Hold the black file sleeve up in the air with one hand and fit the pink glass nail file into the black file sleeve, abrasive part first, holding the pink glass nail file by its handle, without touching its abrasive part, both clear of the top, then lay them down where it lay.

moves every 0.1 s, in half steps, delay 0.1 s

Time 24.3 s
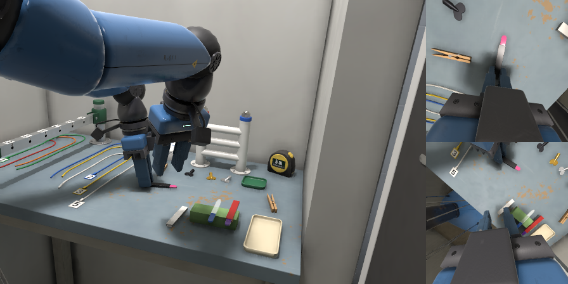C518 R482562390480594527580500560030e457496304 L466589426517598499496500400013e398499381

hold
hold
hold
L498486499
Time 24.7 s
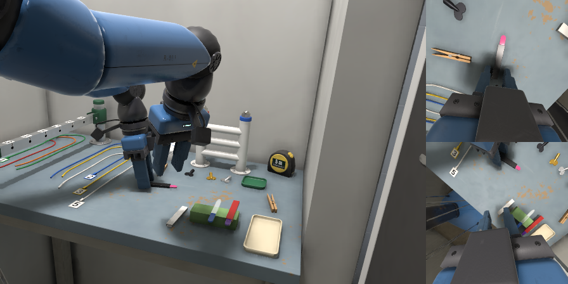C518 R482562390480594527580500560030e457496304 L466589426518598499496500400030e398499381

L498464499
L496440499500500500515
L493422500
L493424500
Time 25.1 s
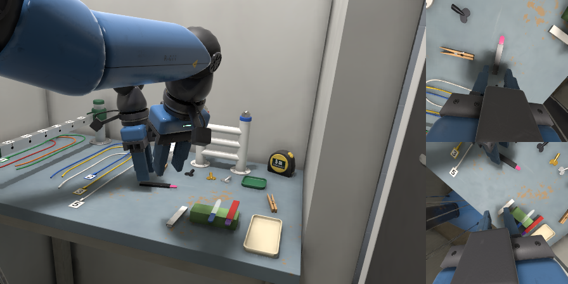C518 R483562390480594527580500560030e457496304 L465579426518598499496500400045e394499378

L494440501
L496464502
L499486502
hold
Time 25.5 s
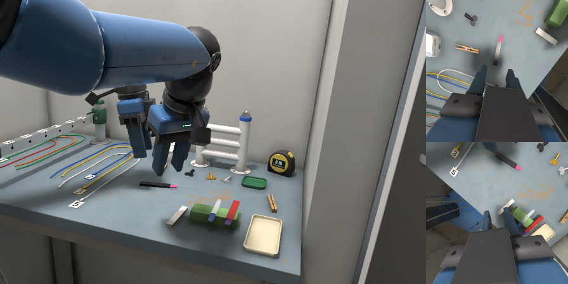C518 R482562390480594527580500560030e457496304 L464568426518598499496500400045e393499376

L500500500
hold
hold
hold
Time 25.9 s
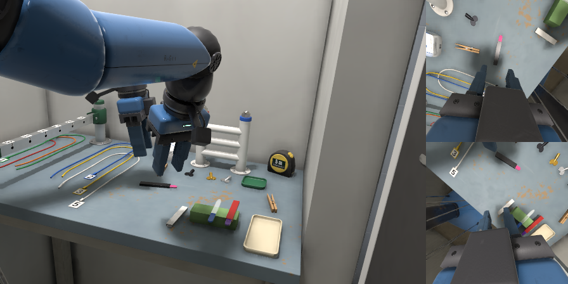C518 R482562390480594527580500560030e457496304 L464568426518598499496500400045e393499376

hold
hold
hold
hold
